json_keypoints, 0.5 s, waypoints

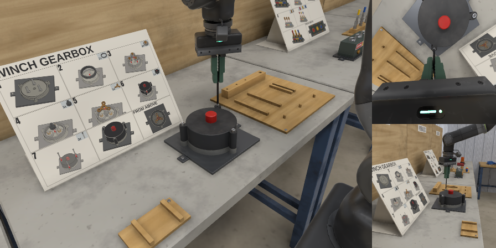R 508 -92 153, 1 -2 -100, 67 75 0, 4. Camera 85 465 464, 59 -59 -55, -73 -68 -6
{"arm": {"points": [506.3, -90.4, 272.8, 499.8, -101.5, 152.8, 516.1, -83.3, 152.8]}}

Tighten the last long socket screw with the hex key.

{"arm": {"points": [506.0, -93.0, 272.5, 512.2, -101.6, 152.6, 504.5, -83.1, 152.5]}}
